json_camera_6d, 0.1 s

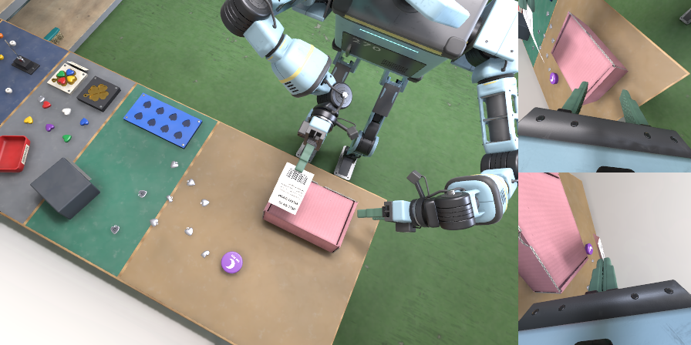R 104 -13 916, -44 89 -14, -6 -19 -98, 0. L 287 110 938, -66 13 74, 75 16 64, 59. Base. Camera 1003, 5 -39 -92
{"right": {"position": [0.104, -0.013, 0.916], "rotation": [0.894, 0.426, -0.135, -0.059, -0.187, -0.981], "gripper": 0.000}, "left": {"position": [0.287, 0.110, 0.938], "rotation": [0.038, -0.978, 0.204, 0.754, 0.162, 0.636], "gripper": 0.059}, "base": [0.000, 0.000, 0.000]}

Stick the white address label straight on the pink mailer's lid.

{"right": {"position": [0.129, 0.005, 0.920], "rotation": [0.894, 0.427, -0.135, -0.059, -0.187, -0.981], "gripper": 0.000}, "left": {"position": [0.287, 0.110, 0.938], "rotation": [0.038, -0.978, 0.204, 0.754, 0.162, 0.637], "gripper": 0.059}, "base": [0.000, 0.000, 0.000]}
